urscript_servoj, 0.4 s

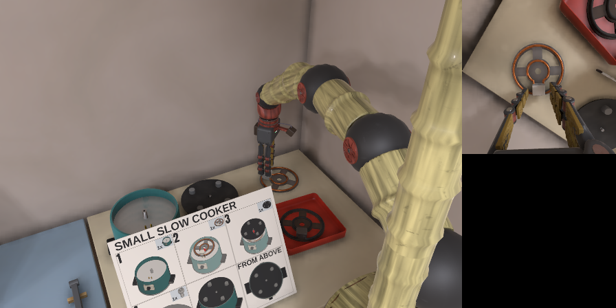R joints 15 65 16 45 0 55 -51, 803 -200 53, 0 0 -100, -60 80 0, 50. Torso joints 273. Base. Camera -181 456 976, 71 -37 -59, -48 -87 -4
servoj([0.2552, 1.1260, 0.2726, 0.7796, 0.0041, 0.9579, -0.8969])
rq_move(158)
set_torso([0.273])
set_base([0.000, 0.000, 0.0000])

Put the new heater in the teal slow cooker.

servoj([0.2543, 1.1565, 0.2725, 0.7620, 0.0043, 0.9414, -0.8971])
set_base([0.000, 0.000, -0.0002])
